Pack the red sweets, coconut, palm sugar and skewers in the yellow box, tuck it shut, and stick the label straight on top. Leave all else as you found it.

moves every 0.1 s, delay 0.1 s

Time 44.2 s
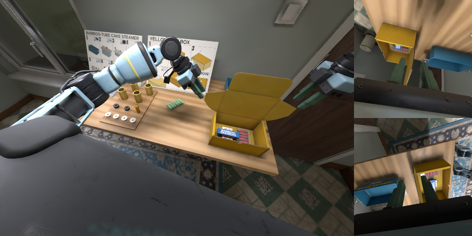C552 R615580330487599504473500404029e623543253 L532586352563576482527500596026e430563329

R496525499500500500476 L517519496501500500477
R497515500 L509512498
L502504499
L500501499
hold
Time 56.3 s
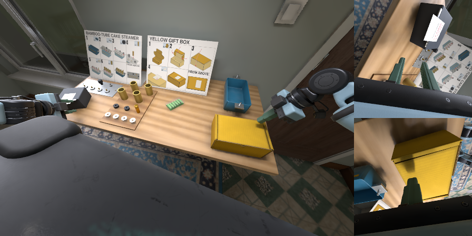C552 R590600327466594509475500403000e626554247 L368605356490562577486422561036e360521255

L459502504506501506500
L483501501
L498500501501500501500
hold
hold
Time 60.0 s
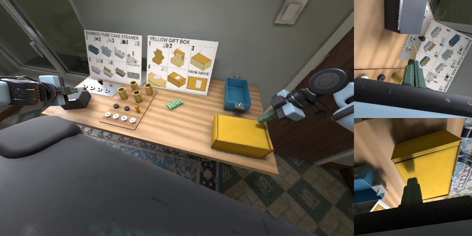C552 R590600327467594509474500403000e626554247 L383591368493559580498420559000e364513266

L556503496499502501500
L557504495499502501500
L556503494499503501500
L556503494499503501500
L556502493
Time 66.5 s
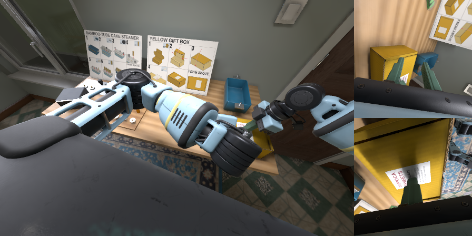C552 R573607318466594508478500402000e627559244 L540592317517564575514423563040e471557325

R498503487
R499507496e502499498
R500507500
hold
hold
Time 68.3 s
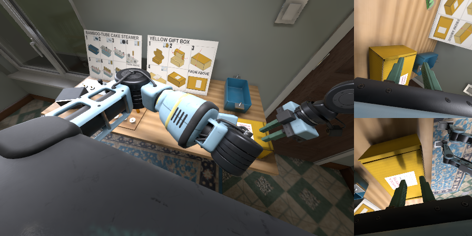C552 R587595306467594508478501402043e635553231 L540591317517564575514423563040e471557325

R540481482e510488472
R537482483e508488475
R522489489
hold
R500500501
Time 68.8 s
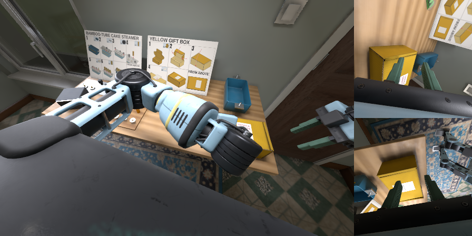C552 R602588299466594508478500402050e638549221 L540592318516564575514423563040e471557325

hold
R500500500
hold
hold
hold
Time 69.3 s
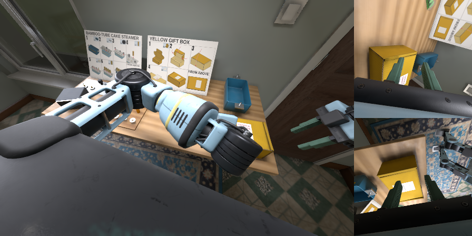C552 R602588299467594508478500402050e638549221 L540591318516564575514423563040e471557325

hold
hold
hold
hold
hold
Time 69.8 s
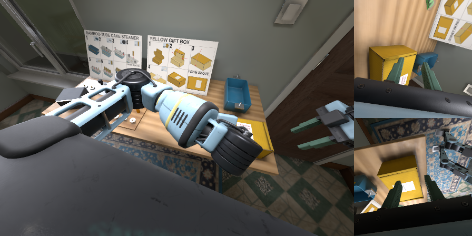C552 R602588299467594508478500402050e638549221 L540591318516564575514423563040e471557325

done
